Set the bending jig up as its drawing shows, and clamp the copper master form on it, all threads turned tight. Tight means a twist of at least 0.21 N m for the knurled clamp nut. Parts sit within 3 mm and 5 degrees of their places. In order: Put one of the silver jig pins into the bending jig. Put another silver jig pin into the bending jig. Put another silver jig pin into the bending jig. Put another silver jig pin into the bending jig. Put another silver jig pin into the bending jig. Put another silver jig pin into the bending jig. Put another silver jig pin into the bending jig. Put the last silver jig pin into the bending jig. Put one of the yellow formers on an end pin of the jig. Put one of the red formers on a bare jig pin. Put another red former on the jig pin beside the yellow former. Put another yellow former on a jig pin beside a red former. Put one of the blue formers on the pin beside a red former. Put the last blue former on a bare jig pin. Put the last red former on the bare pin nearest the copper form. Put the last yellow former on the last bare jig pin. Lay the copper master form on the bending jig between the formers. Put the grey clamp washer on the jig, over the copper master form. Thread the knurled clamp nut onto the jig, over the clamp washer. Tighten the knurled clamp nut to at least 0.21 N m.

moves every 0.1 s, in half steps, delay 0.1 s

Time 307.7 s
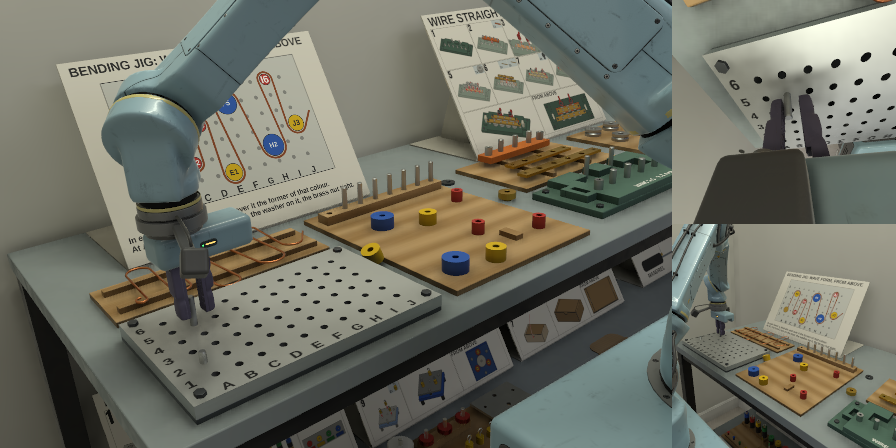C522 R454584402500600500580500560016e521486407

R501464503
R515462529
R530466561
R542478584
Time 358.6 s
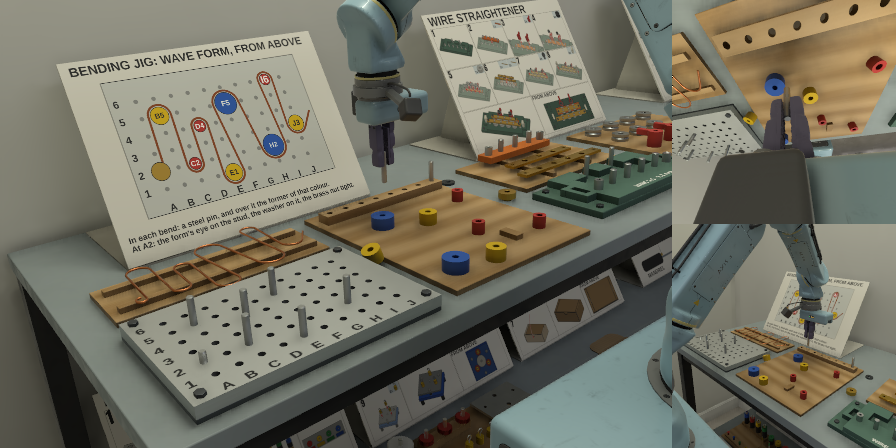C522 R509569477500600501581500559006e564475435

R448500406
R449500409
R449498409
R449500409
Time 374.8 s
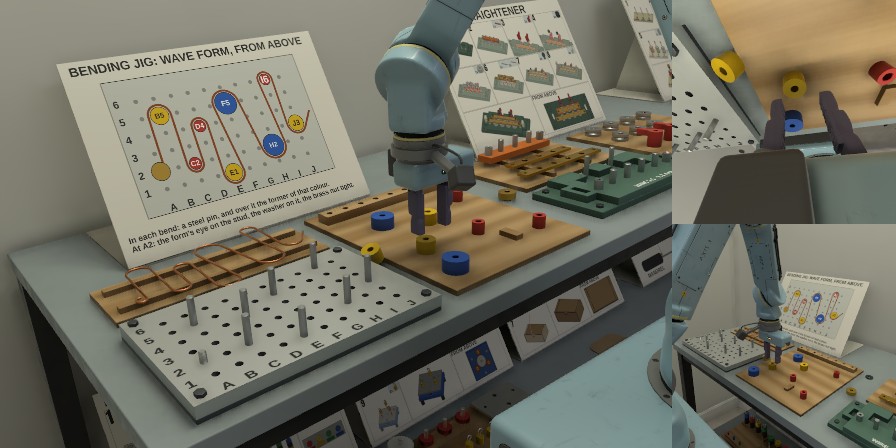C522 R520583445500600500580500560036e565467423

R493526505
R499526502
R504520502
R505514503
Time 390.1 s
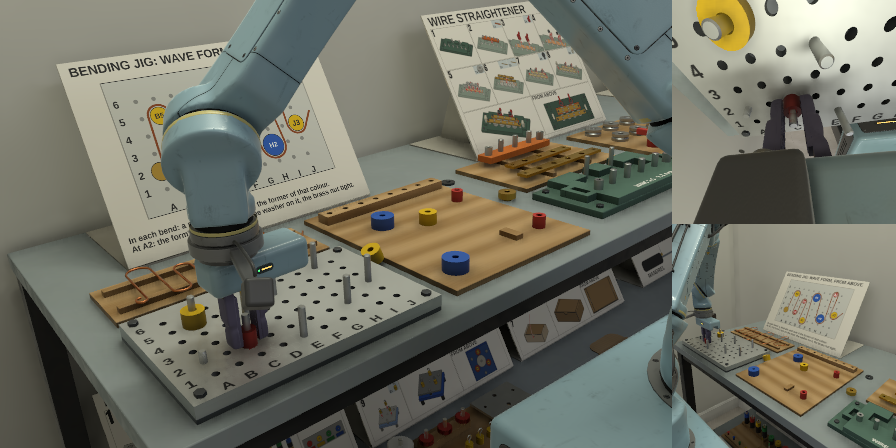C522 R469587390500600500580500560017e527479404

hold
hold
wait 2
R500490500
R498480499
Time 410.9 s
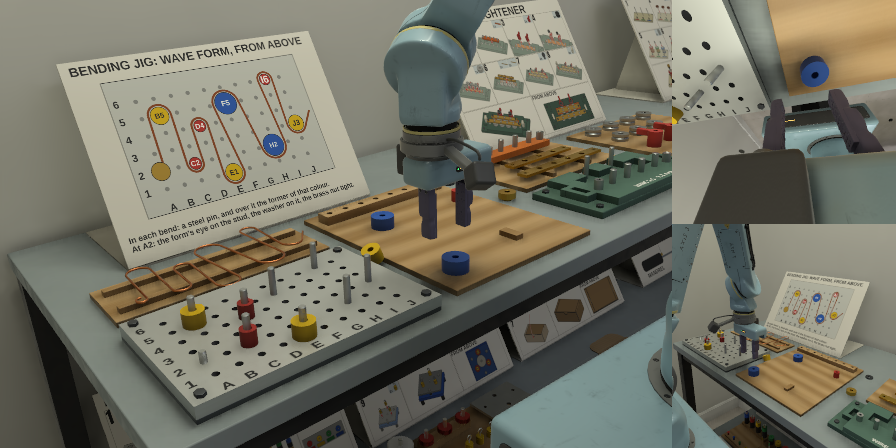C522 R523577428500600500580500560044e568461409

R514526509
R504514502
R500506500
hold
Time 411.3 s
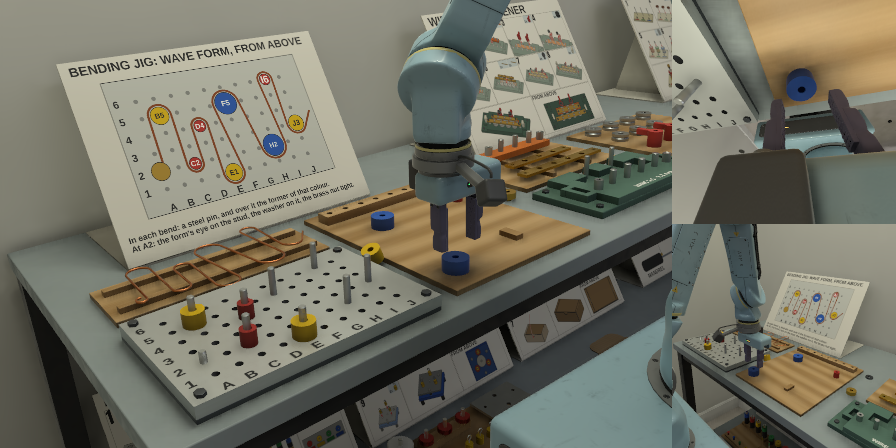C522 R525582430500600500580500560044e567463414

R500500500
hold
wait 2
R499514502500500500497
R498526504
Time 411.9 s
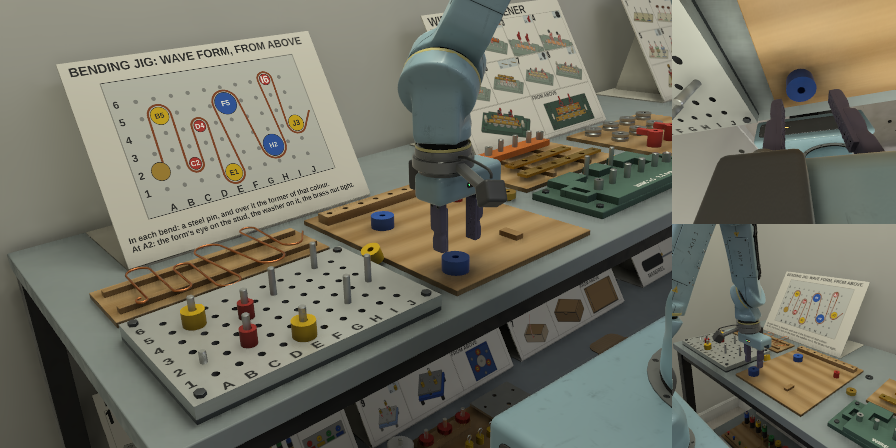C522 R525582430500600500580500560044e567463414

R499530502
R502526501
R504520502
R504514502
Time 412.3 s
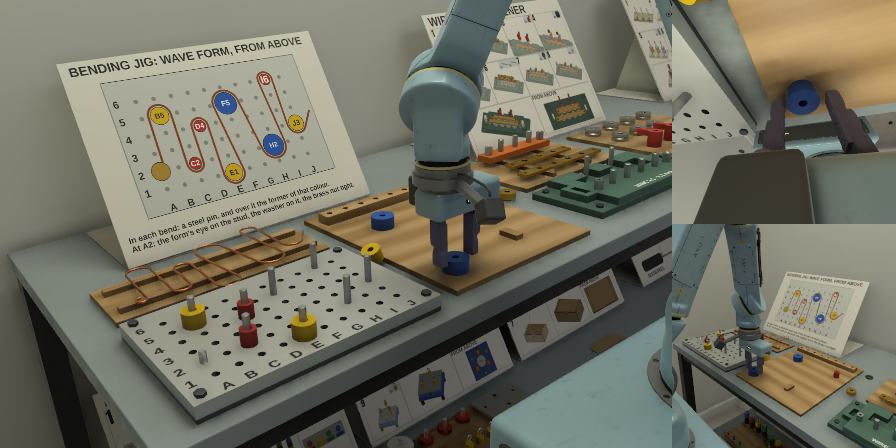C522 R525587430500600500580500560041e563466418

R502506501
hold
hold
R500500500500500500460
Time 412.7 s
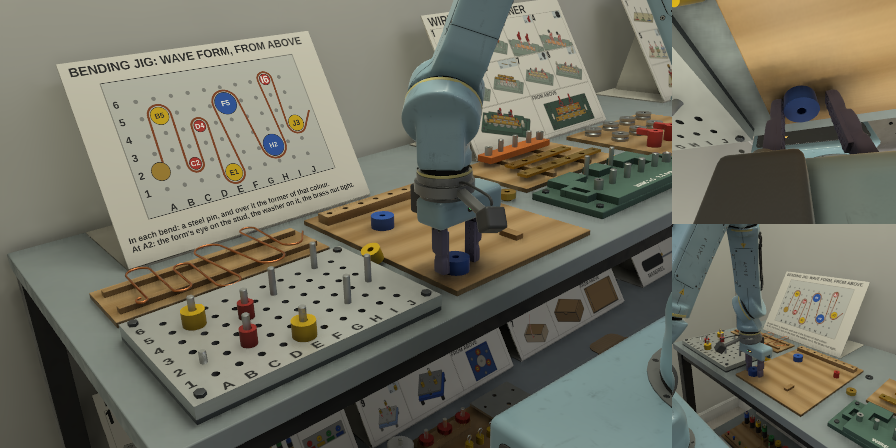C522 R526590431500600500580500560041e562466419

hold
hold
hold
hold
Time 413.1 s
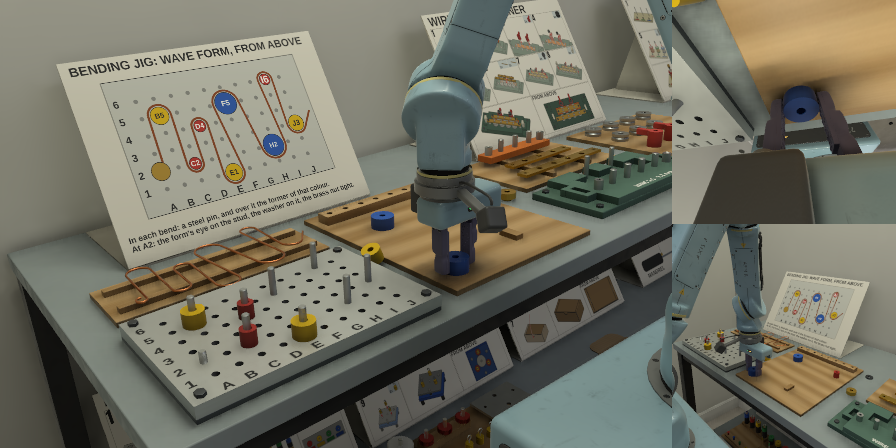C522 R526590431500600500580500560033e562466419

hold
R500488500
R497474501
R486452498
R466440492
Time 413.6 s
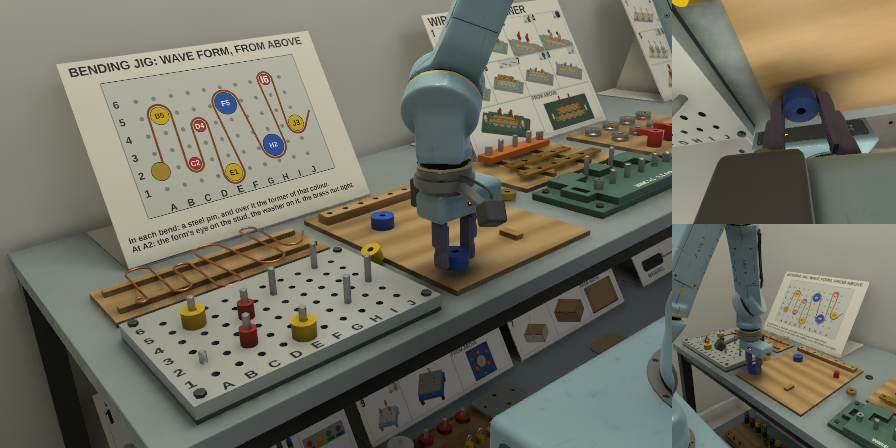C522 R526587431500600500580500560033e564465418

R442444487
R422460482
R406478479
R402490477
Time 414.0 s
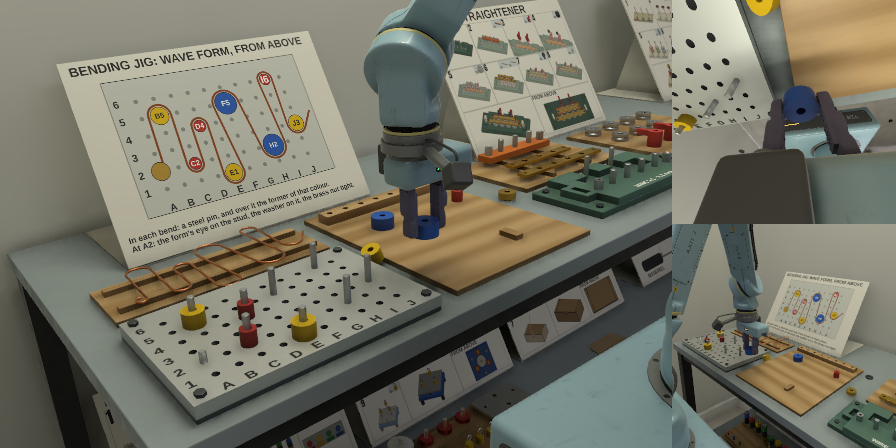C522 R514576428500600500580500560033e565463412

R399496478
R402496477
R400498476
R400498476e438534513
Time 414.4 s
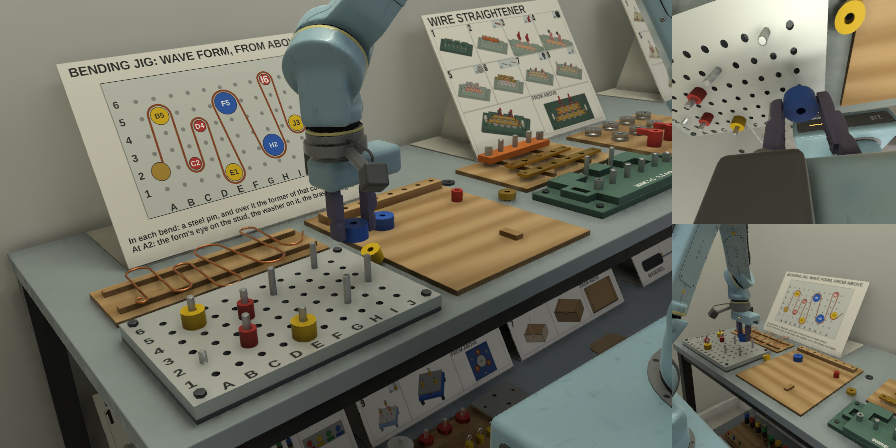C522 R493574423500600500580500560033e552468414

R409496481
R422498482
R447504486
R472508493
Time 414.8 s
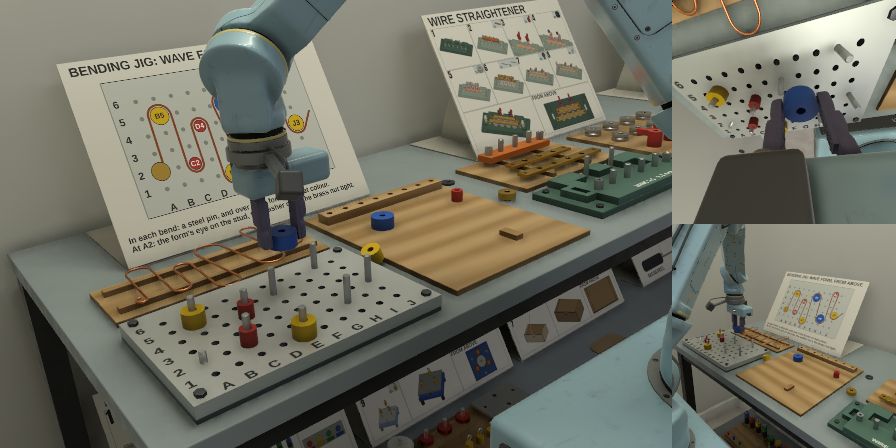C522 R473573418500600500580500560033e540475416

R489506499
hold
hold
hold
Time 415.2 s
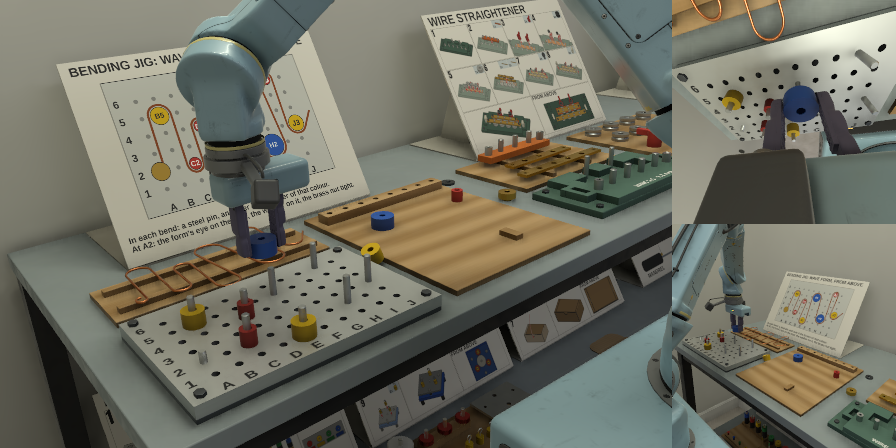C522 R469574418500600500580500560033e536477416

hold
R504504495
R509510491
R510512489
R509514491
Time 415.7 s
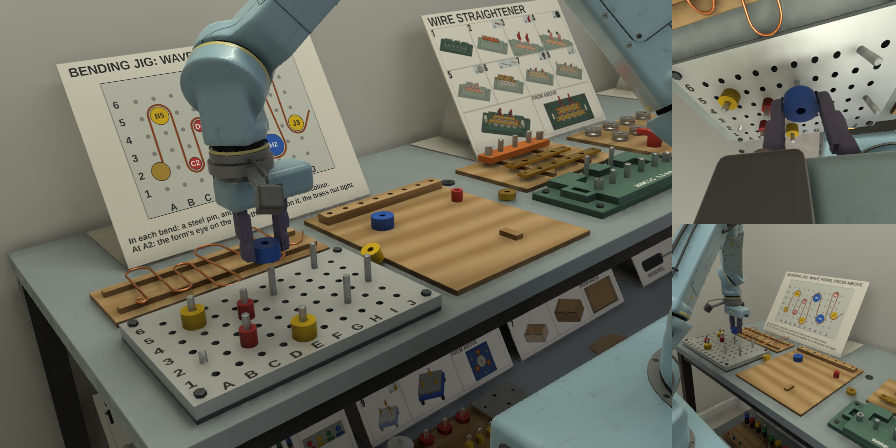C522 R471576416500600500580500560033e537477416

R505514494
R501516498
R500522500
R500528500
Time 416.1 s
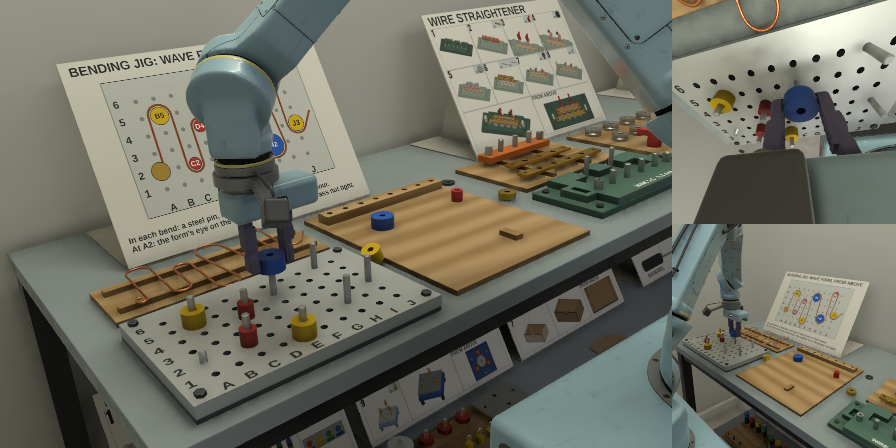C522 R471579415500600500580500560033e536477415

R501530498
R500530500
R502522501
R500514500
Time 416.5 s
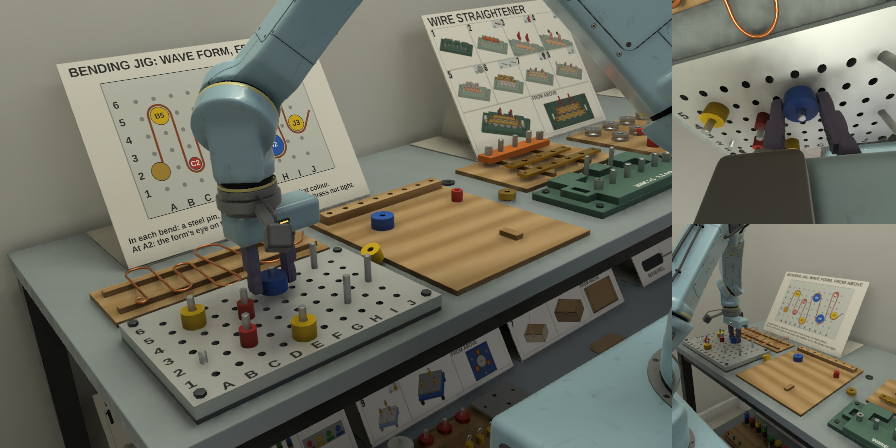C522 R471586415500600500580500560033e533480417

R500506500
hold
hold
R500502500500498500510
R500502500501498498508
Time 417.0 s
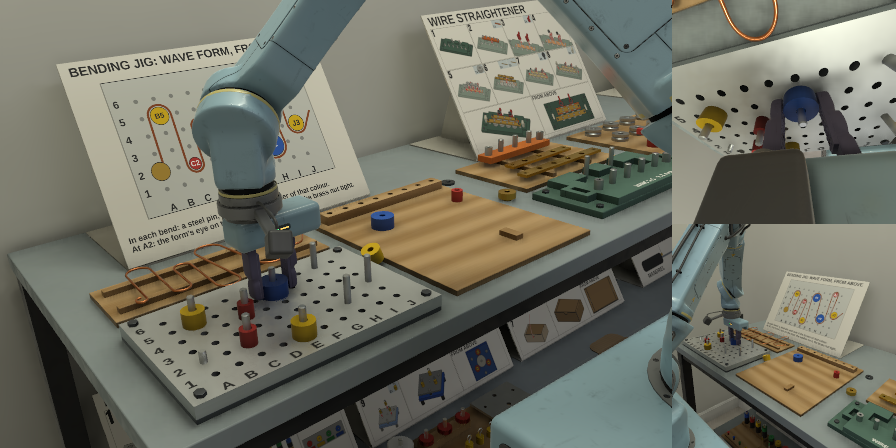C522 R471587415500600500580500560033e532481417

hold
hold
hold
hold
R500490500
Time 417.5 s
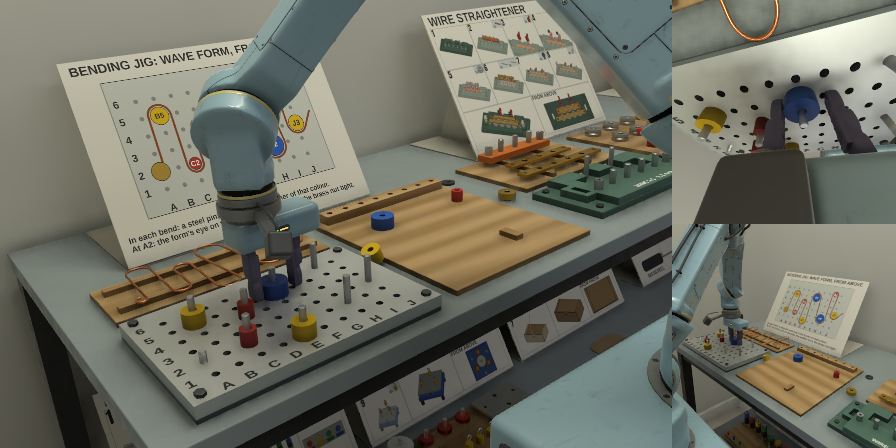C522 R471587415500600500580500560041e531481417

R498480499
R496464498
R501454503500502500503
R518454527
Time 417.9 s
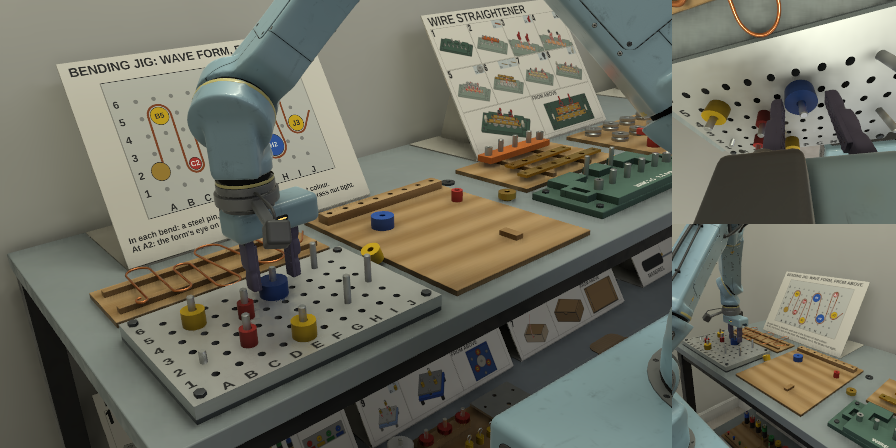C522 R471584415500600500580500560041e533479416

R536462555
R548480576e549486532
R555494584
R558500592
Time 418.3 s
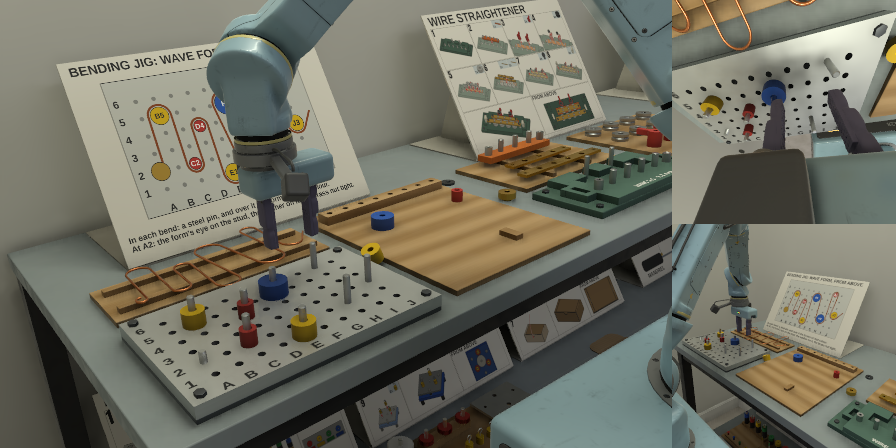C522 R478575425500600500580499560044e542475418

R557500589499498502500
R557500589
R559500590
R557500589
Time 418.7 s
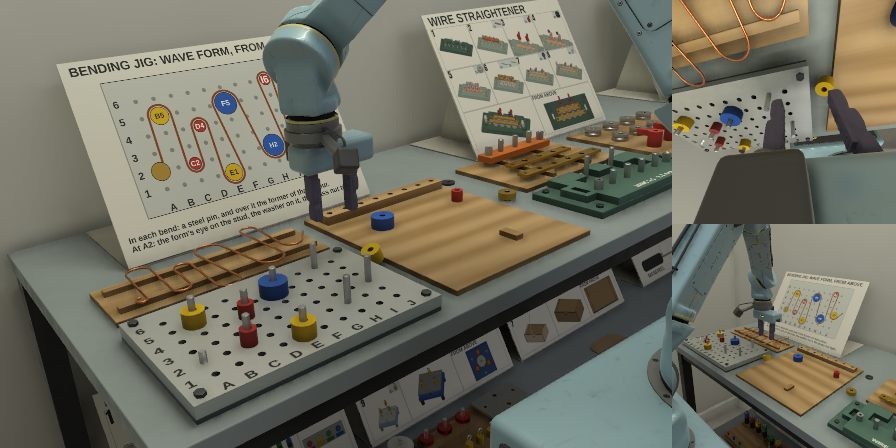C522 R490575445500600500580500560044e552474426

R558504588
R549518577
R539530561
R524534538
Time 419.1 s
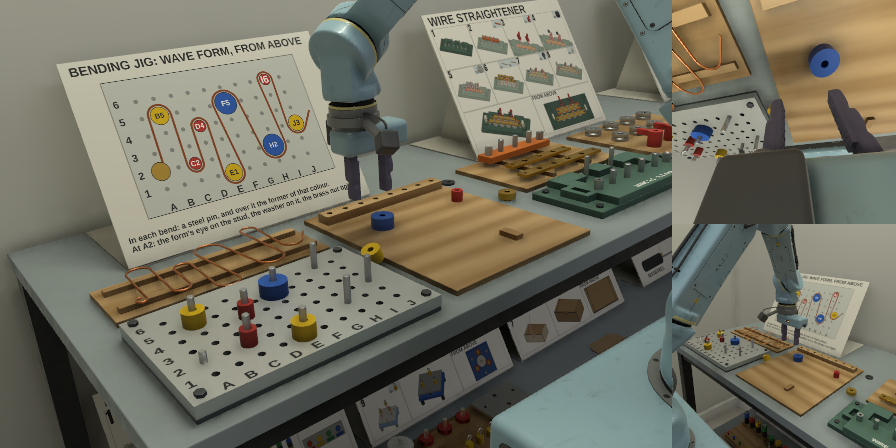C522 R502576464500600500580500560044e559475433

R510528516
R503516504
R500508500
R500502500
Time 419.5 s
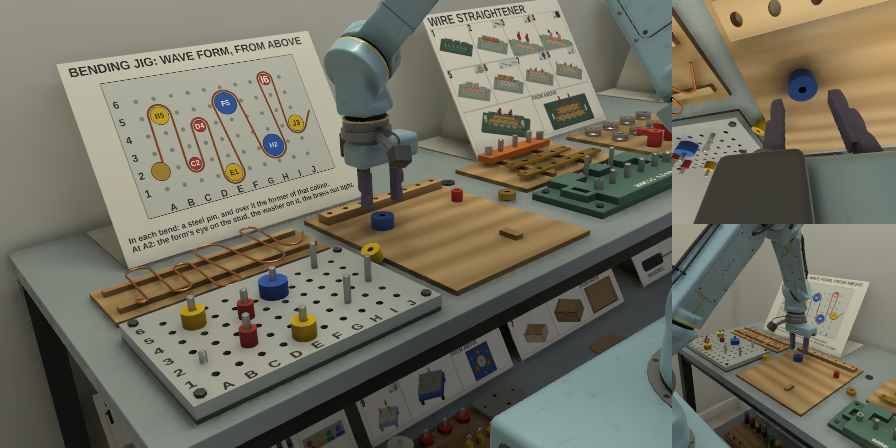C522 R505582469500600500580500560044e559478438

hold
hold
R499512502500500500497e501508512
R501524503
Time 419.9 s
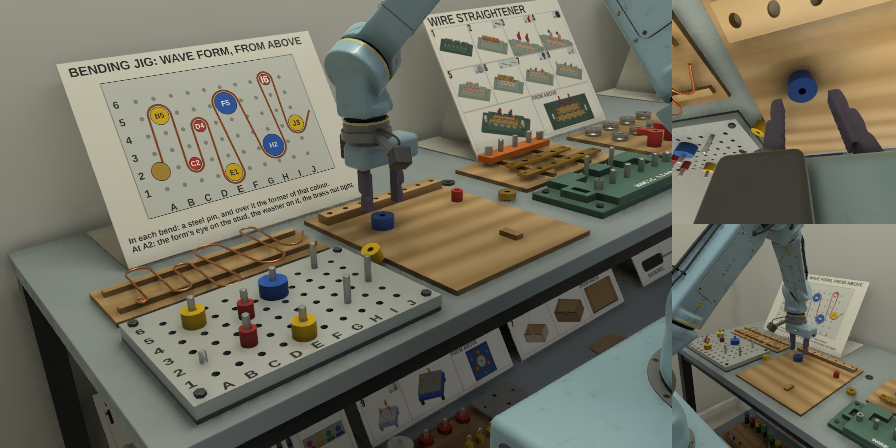C522 R505583469500600500580500560044e559478438

R501528503
R500526500
R502520501
R505514503
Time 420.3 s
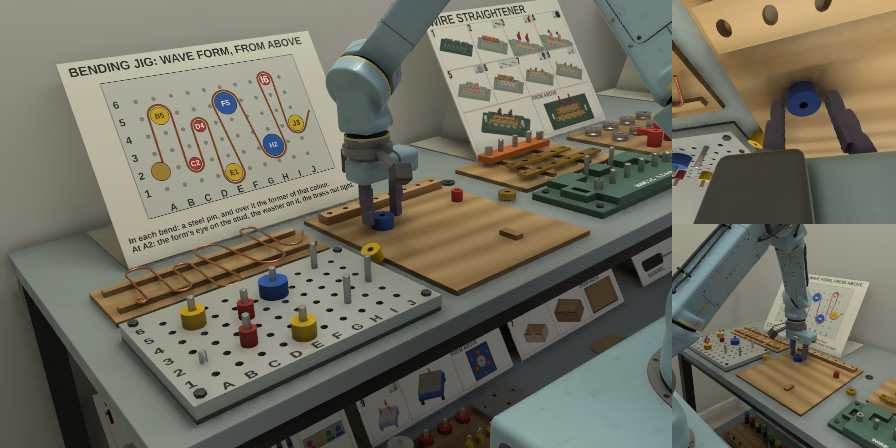C522 R505588469500600500580500560041e558481441

hold
hold
R500500500500500500460
hold
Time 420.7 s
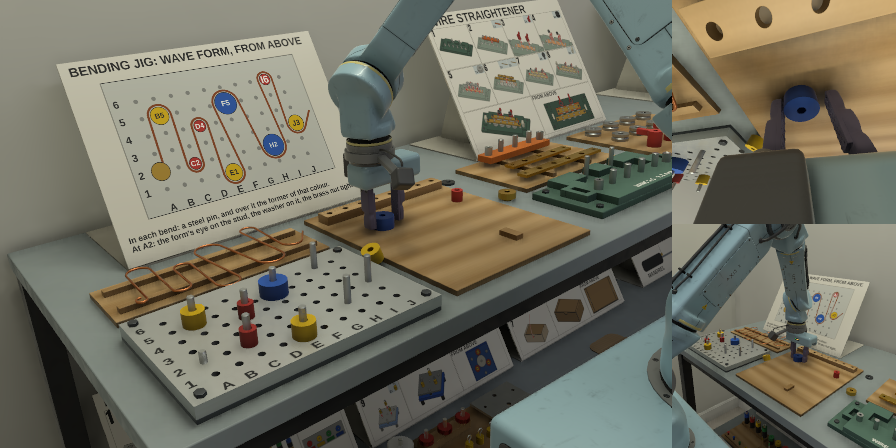C522 R506590470500600500580500560041e558482441

hold
hold
hold
hold
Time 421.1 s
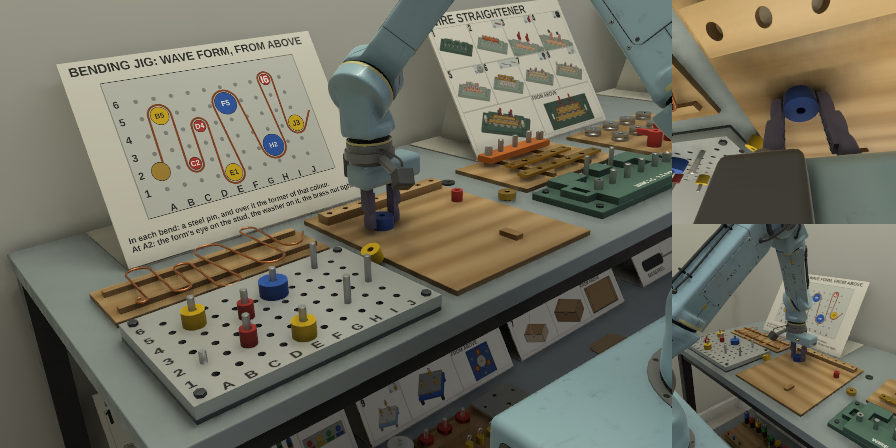C522 R506590470500600500580500560033e558482441

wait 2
R500488500
R499474497
R494452484
R490438466
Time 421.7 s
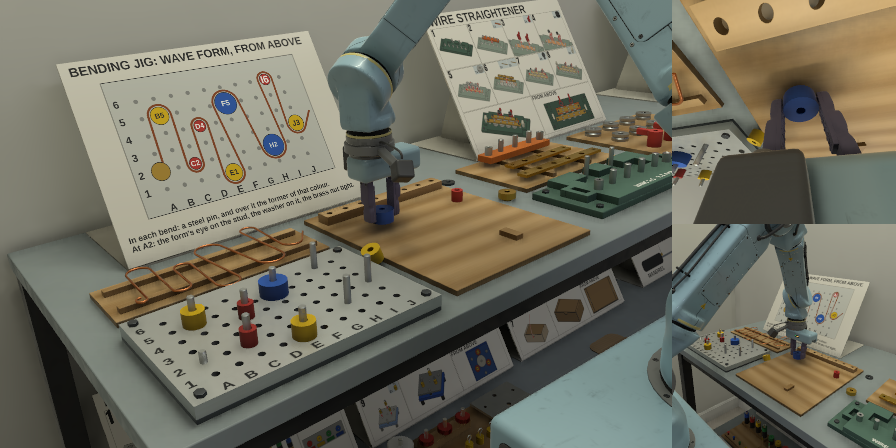C522 R506586469500600500580500560033e559481440

R484444437
R479460414
R475478404
R473490400
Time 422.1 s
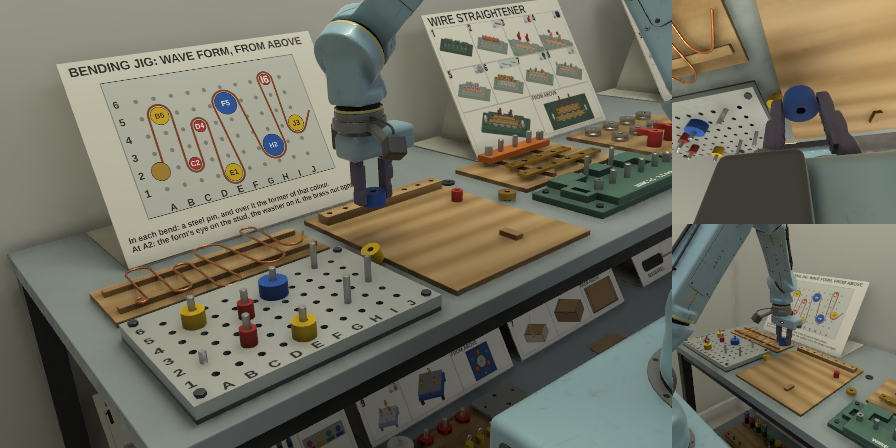C522 R503576457500600500580500560033e560473430

R473496398
R475496399
R474496397
R473496398e481492462
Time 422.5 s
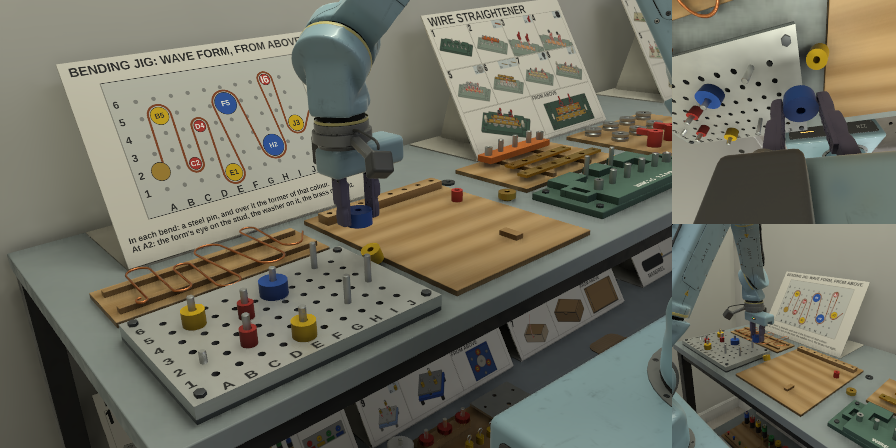C522 R497574432500600500580500560033e556468419

R474496406e483494467
R479496419e482496469
R485502444500500500500e483500481
R492508470
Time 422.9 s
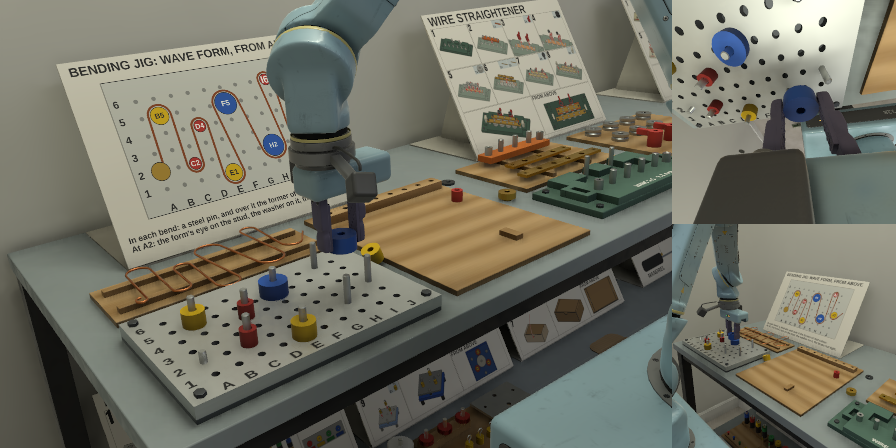C522 R491573413500600500580500561033e552467411

R497508488
hold
hold
hold
hold
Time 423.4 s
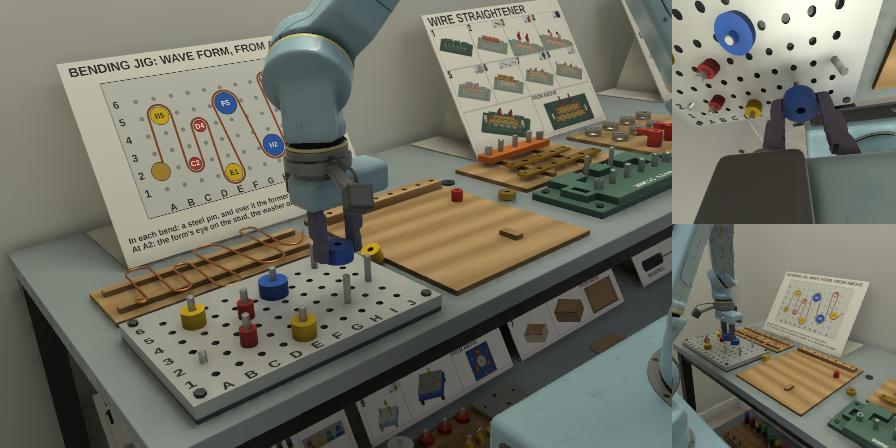C522 R491575410500600500580500560033e550467410

R503504495
R508508488
R509512486
R507514490
R505516494
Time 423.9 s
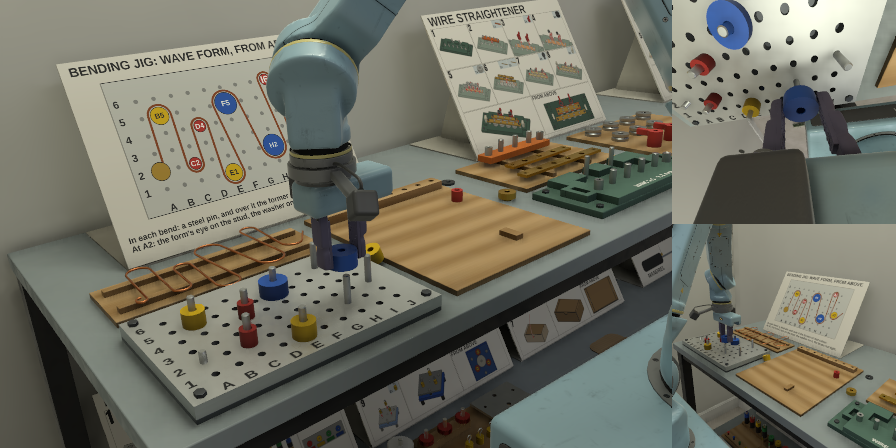C522 R492576408500600500580500560033e550467409

R501516498
R500520500
R500528500
R500532500
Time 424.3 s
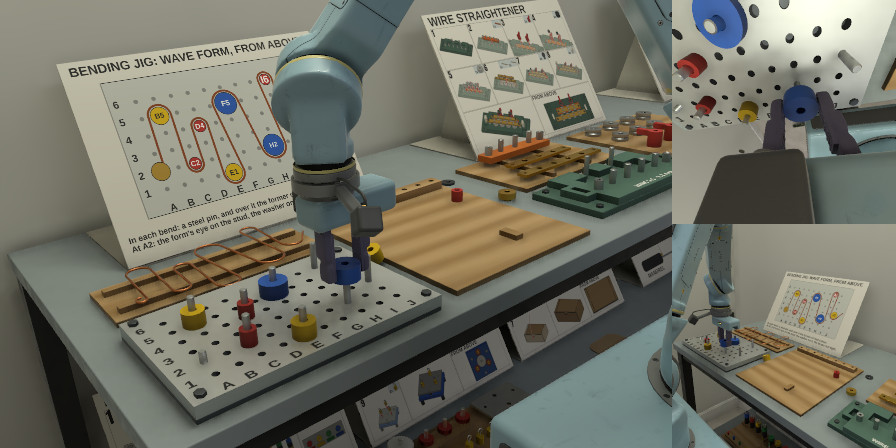C522 R492580408500600500580500560033e547468410

R500530500
R502522501
R500514500
hold
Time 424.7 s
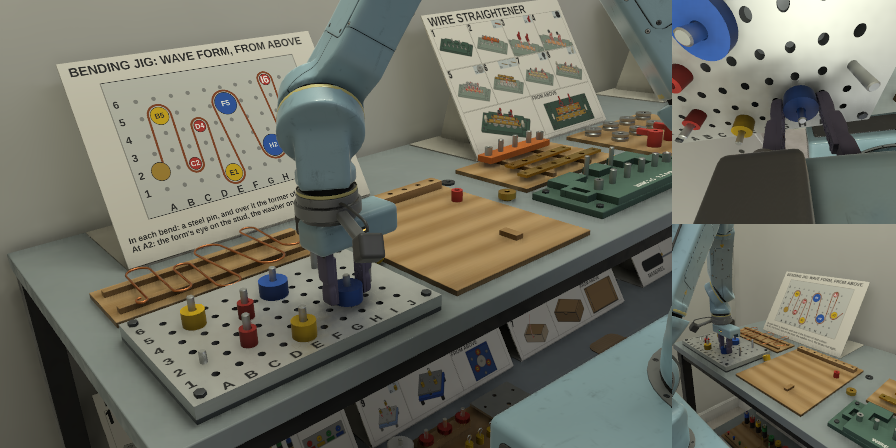C522 R493586408500600500580500560033e543471412

hold
R500502500500500500510
R500502500500500500508
hold
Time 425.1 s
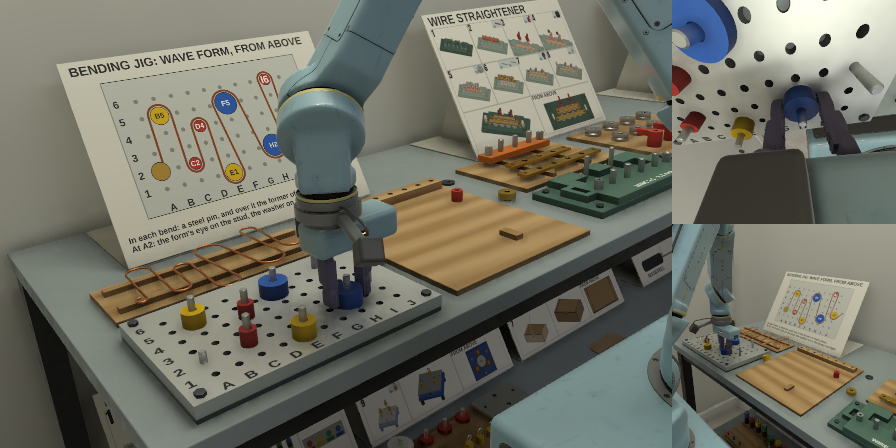C522 R493587408500600500580500560033e543471412

hold
hold
hold
R498490499
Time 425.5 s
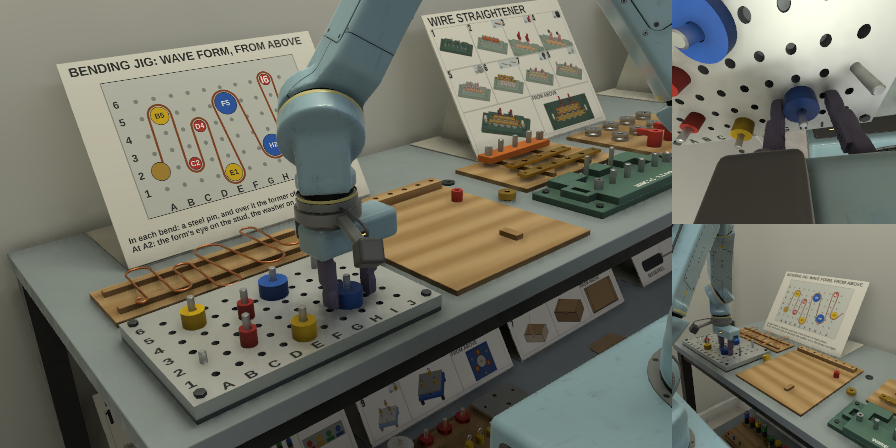C522 R493587408500600500580500560041e542471412

R498480499
R498464499
R501454503500500500487
R514454527
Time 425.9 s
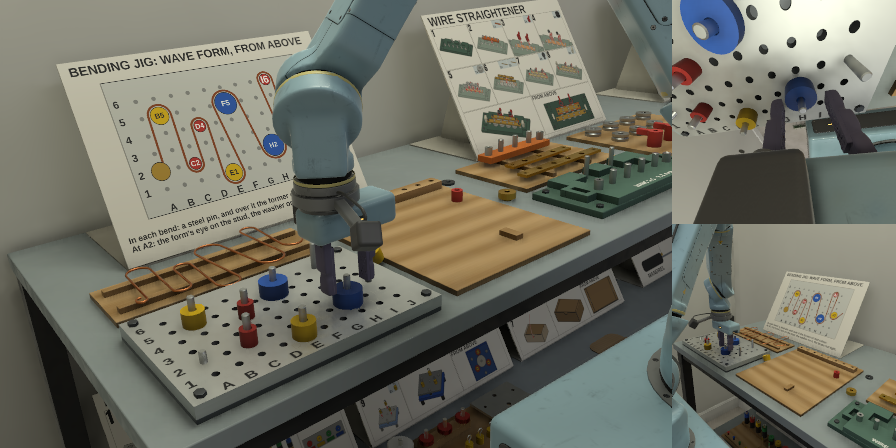C522 R492581408500600500580500560040e545469410

R529464554
R541480577
R547494587
R551500593
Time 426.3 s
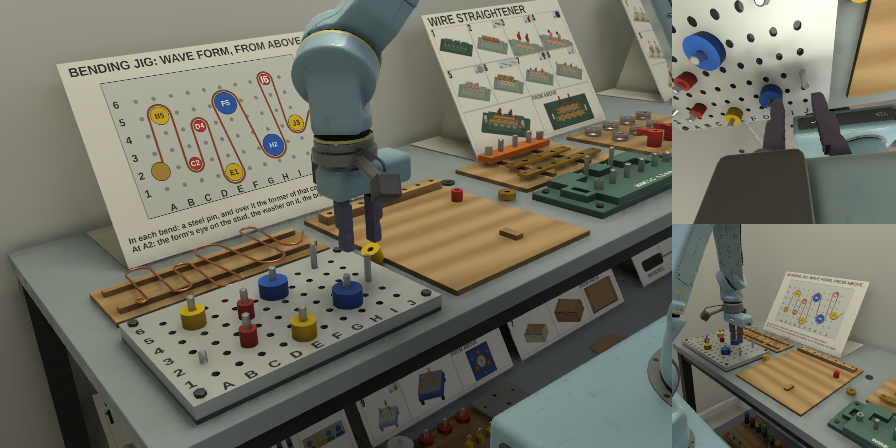C522 R499575420500600500580500560028e555466411

R551500593e540504537
R550500595
R550500595
R549500592
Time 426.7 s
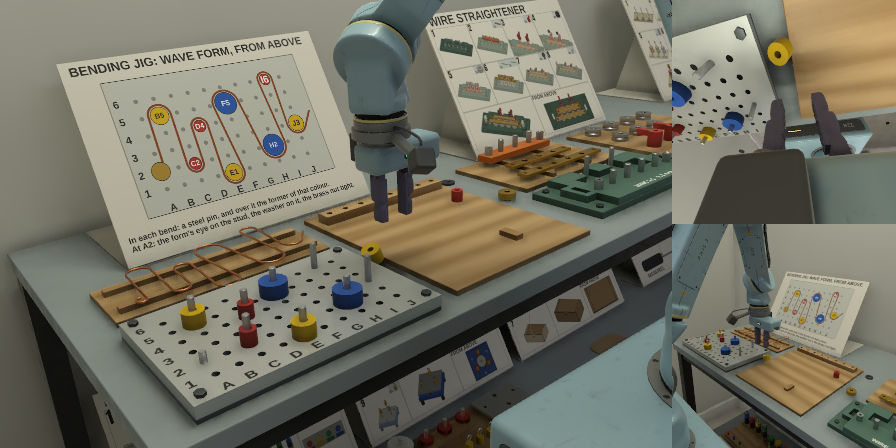C522 R510575441500600500580500560028e563466419

R550500590
R549500592500502500500
R550500590
R551500593
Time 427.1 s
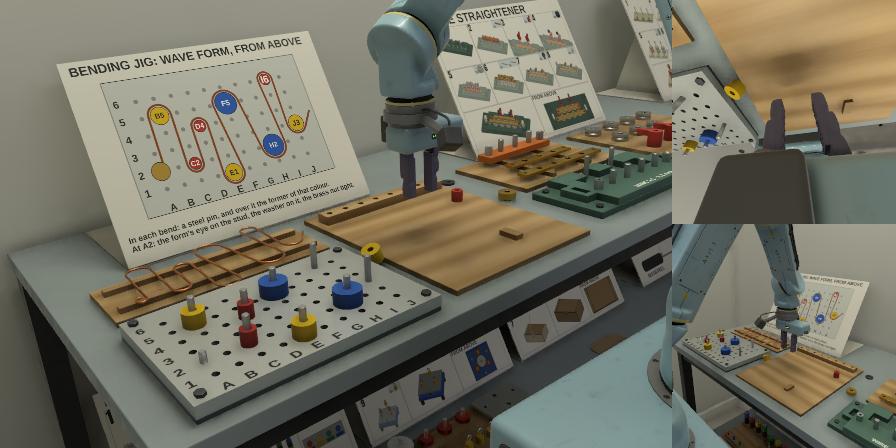C522 R521575461500600500580500560028e570468426

R549502592
R548500594500500500500
R548504590
R542518578e526530548
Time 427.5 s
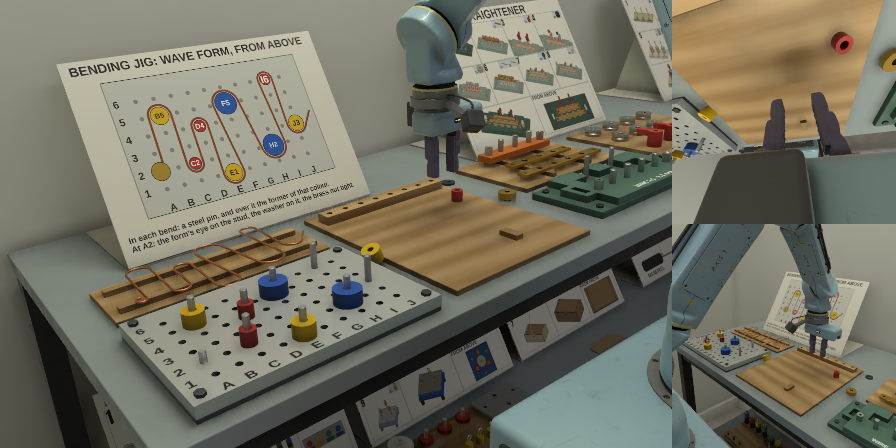C522 R531575482500600500580500560028e576472435

R532532562
R519534538
R508526515
R503516504
